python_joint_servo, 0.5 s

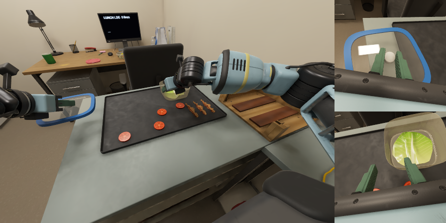R joints 135 46 -95 102 -126 62 62, 695 -224 97, 74 6 -67, 7 -100 0, 58. L joints 118 49 -70 105 -122 59 37, 680 191 131, 74 -31 -59, -38 -92 0, 22. Torso joints 248. Base. Head -22 41. Camera 240 -31 376, 70 -28 -66, -37 -93 0
right.servo_j([2.349, 0.806, -1.665, 1.776, -2.191, 1.074, 1.086])
right.gripper.move(0.058)
left.servo_j([2.056, 0.847, -1.220, 1.832, -2.135, 1.036, 0.653])
left.gripper.move(0.022)
torso.move(0.248)
base.move(0.000, 0.000, 0.000)
head.move(-0.376, 0.717)

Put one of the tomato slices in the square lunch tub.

right.servo_j([2.335, 0.757, -1.679, 2.049, -2.336, 1.279, 1.390])
left.servo_j([2.058, 0.846, -1.219, 1.833, -2.135, 1.038, 0.653])
left.gripper.move(0.014)
